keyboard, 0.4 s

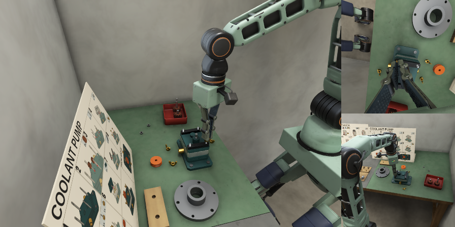R 110 405 507, 0 100 0, -77 0 -64, 2. Base. Camera 522, -1 54 84, 100 2 0

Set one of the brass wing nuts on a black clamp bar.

> f6 q10 x2
